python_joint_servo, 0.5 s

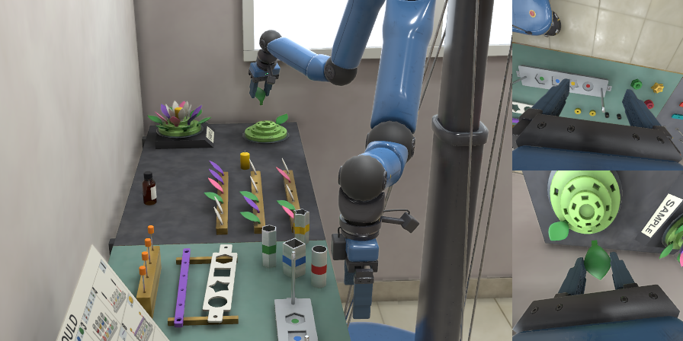R joints 52 13 89 -7 -77 16, 388 -648 977, 17 -40 -90, 92 38 0, 43. L joints 70 28 80 0 -108 -70, 255 699 1029, 0 0 -100, 0 100 0, 94. Torso joints 831. Base. Camera 446 1746 1729, -2 -92 -40, -100 2 -1
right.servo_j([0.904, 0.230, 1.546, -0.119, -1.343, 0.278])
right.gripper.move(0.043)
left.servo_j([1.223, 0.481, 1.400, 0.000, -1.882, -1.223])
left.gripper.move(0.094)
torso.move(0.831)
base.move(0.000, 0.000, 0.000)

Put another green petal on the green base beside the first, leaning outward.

right.servo_j([0.930, 0.331, 1.177, -0.201, -1.060, 0.444])
right.gripper.move(0.038)
left.servo_j([1.224, 0.481, 1.399, 0.000, -1.881, -1.223])
